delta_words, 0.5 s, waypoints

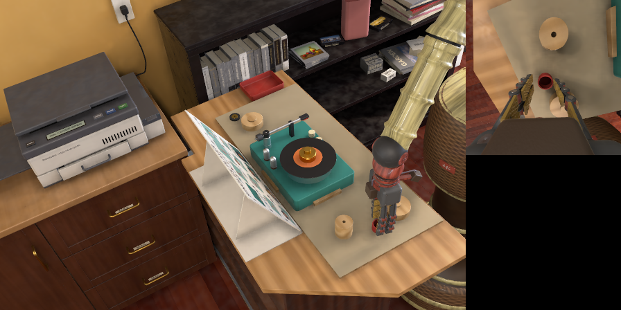R 267 1150 831, -1 100 -1, -20 0 98, 48. Camera 1207, -9 71 70, 99 13 0

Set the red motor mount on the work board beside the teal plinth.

R right 2 down 10 away 6 tipaway 0
